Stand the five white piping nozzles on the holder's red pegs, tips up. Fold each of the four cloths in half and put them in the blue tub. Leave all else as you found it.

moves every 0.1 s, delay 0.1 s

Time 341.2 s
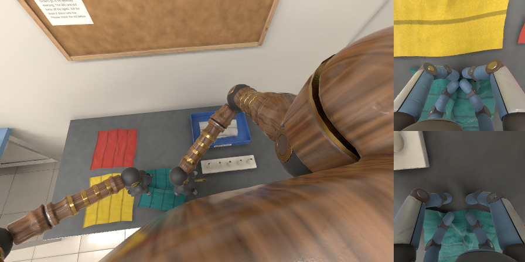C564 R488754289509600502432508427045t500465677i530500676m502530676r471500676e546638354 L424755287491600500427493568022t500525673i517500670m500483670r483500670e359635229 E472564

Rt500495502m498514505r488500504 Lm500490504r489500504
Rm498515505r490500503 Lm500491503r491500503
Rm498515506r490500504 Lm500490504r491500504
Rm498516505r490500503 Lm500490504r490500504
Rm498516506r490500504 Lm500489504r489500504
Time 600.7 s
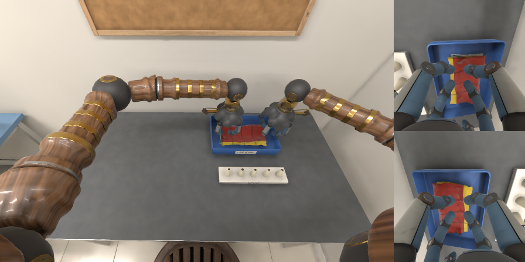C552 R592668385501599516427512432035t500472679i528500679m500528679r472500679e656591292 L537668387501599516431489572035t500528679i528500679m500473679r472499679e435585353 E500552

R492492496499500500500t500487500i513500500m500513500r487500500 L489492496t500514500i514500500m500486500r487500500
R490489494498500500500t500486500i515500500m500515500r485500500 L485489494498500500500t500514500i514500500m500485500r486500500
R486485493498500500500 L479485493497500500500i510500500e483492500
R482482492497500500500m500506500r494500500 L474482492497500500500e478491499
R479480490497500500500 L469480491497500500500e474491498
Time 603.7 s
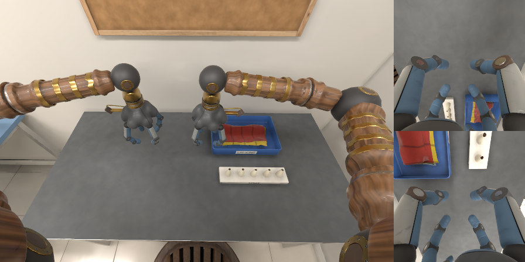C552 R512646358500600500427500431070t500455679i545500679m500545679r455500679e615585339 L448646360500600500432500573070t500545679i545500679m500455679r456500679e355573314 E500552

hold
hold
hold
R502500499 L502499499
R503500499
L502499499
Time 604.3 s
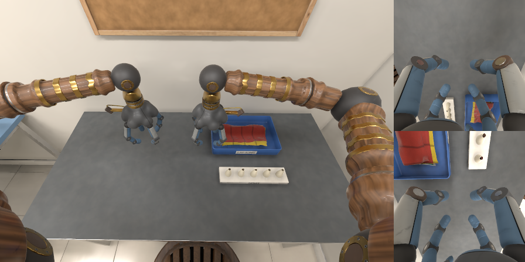C552 R513646358500600499427500431070t500455679i545500679m500545679r455500679e614585339 L448646360500600500432500573070t500545679i545500679m500455679r456500679e355573315 E500552

hold
hold
hold
hold
hold
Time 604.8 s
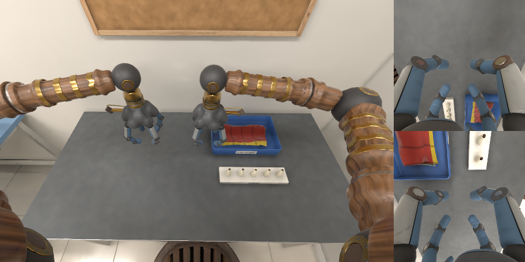C552 R513646358500600499427500431070t500455679i545500679m500545679r455500679e615585338 L448646360500600500432500573070t500545679i545500679m500455679r456500679e355573315 E500552

hold
hold
hold
hold
hold
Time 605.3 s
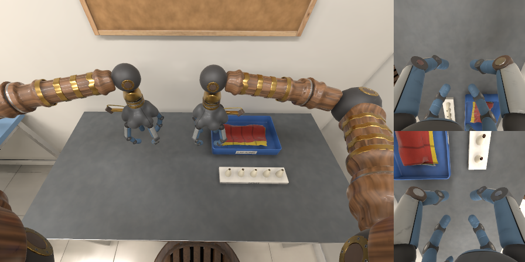C552 R513646358500600499427500431070t500455679i545500679m500545679r455500679e615585338 L448646360500600500432500573070t500545679i545500679m500455679r456500679e355573315 E500552

done
